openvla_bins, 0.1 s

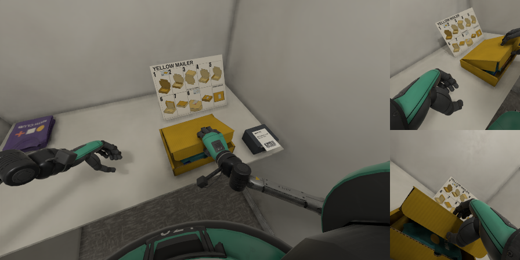R 33 55 590, -23 10 97, -32 -95 2, 47, tips 15 19 125, 21 81 126, 4 80 125, -12 86 122, -28 78 109. L -274 112 492, 38 61 70, -4 76 -65, 30, tips 15 -24 125, 21 -70 126, 4 -69 125, -12 -70 122, -27 -73 109. Base. Head -11 49. Camera 626, 0 -64 -77

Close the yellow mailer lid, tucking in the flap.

128 129 129 132 126 129 82 128 128 128 128 128 128 128 128 128 128 128 128 128 128 128 128 128 128 128 128 128 80 128 128 128 128 128 128 128 128 128 128 128 128 128 128 128 128 128 128 128 128
